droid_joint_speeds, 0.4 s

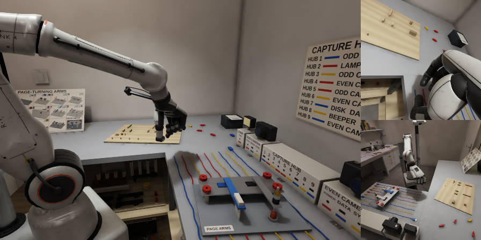R joints 13 -25 134 13 53 -59, 446 4 101, -5 2 -100, 95 31 -4, 11, tips 24 44 155, 25 90 157, 9 61 105, -14 57 94, -31 55 84. Torso joints 333. Base. Camera -17 -500 380, 71 65 -27, 67 -74 0

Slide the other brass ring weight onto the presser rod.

[-0.84, 0.01, 0.05, -0.47, -0.45, 1.25, 0.92, 0.000, 0.000, 0.000, 0.000, 0.000, 0.000, 0.000, 0.000, 0.000, 0.000, 0.000, 0.000, 0.000, 0.000, 0.000, 0.000, 0.000, 0.000, 0.000]
